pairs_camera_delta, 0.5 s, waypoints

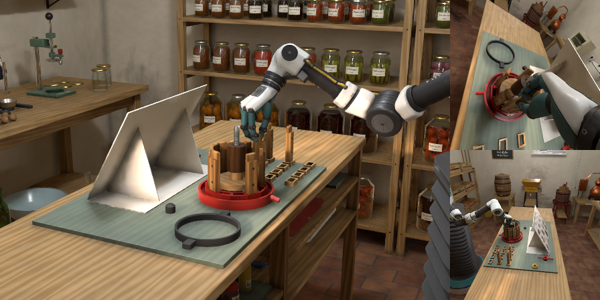R 89 -39 1714, -1 96 28, -82 15 -54, 5, tips 15 36 124, 23 57 126, 6 56 125, -11 43 56, -22 42 51. Base. Camera 639, 0 -96 -29

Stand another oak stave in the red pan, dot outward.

position x=-2 y=+28 z=+7 rotation rx=+0.1 ry=+0.0 rz=+0.1 grip=-5 thumb thumb_x=+1 thumb_y=+9 thumb_z=-3 index index_x=-1 index_y=-4 index_z=-1 middle middle_x=+0 middle_y=-4 middle_z=-2 ring ring_x=+0 ring_y=+0 ring_z=+0 little little_x=+1 little_y=-1 little_z=+1 | base forward=+0 left=+0 turn_left=+0.0
